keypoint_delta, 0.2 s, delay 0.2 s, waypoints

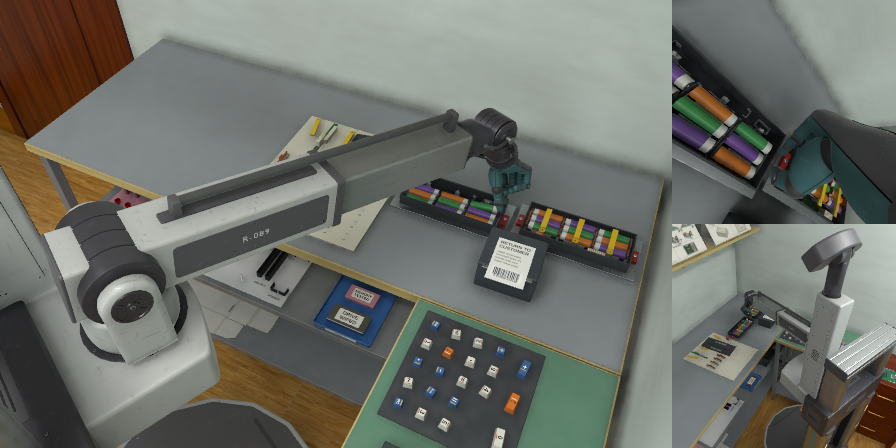R 349 966 952, 6 92 -39, 53 29 79, 6, tips 14 30 122, 15 65 123, 7 36 86, -8 32 78, -18 32 70. Base. Camera 1030, -2 73 68, 100 2 0

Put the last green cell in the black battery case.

R496515503500497494495496487t500501500i500500500m500500500r500500499l501500500 B500500500
